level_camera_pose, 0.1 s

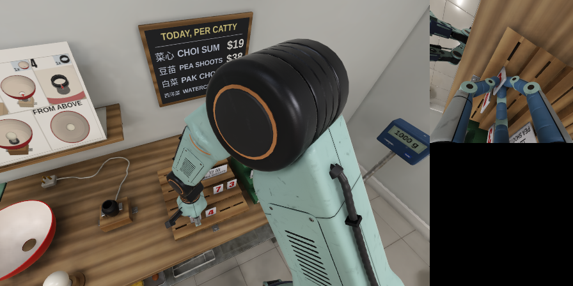R -71 667 257, 1 100 -1, -37 1 93, 6, tips 0 -12 147, 9 6 147, -8 5 148. Base. Head -10 48. Camera 1535, 0 74 67, 100 0 0
R482667314501600499463501593006t500500500i500500500m500500500 B500500500 E500500

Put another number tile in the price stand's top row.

R482663314501600499463501593003t500499500i496497500m499500499 E500501
